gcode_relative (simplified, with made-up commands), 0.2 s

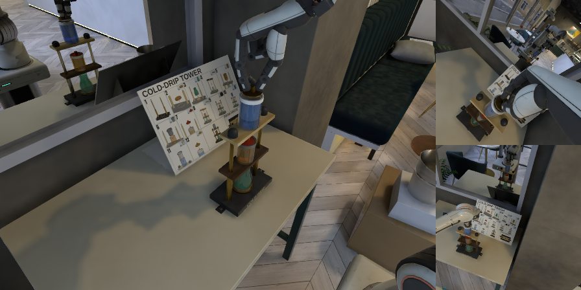R 545 -133 382, 3 2 -100, 97 26 4, 2, tips 20 54 177, 35 80 179, 9 74 177, -14 61 79, -31 59 72. Base. Camera 221 393 689, 49 -60 -64, -76 -65 2

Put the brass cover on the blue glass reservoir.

G91 G1 X0.3 Y-0.3 Z-6.5 A0.0 B0.0 C0.0 S0.0
